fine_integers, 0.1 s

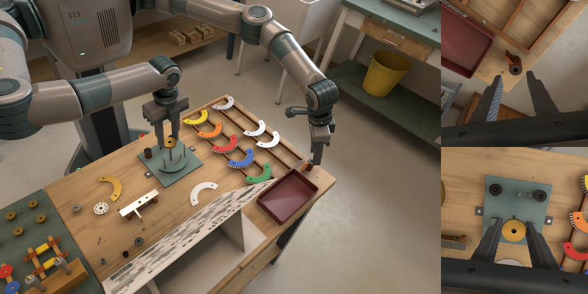R 522 2 106, 0 -1 -100, 0 100 -1, 43. L 856 366 78, 19 18 -97, -70 72 0, 44. Base. Camera 1067 -339 821, -44 48 -76, 66 75 9
52236,179,10645,-53,-31387,81,4279,85561,36556,7819,-10904,26800,1379,4398,0,0,0

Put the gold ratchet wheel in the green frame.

52373,334,9926,-12,-31399,-7,3445,85554,36462,7859,-10897,26798,1388,4398,5,-2,3
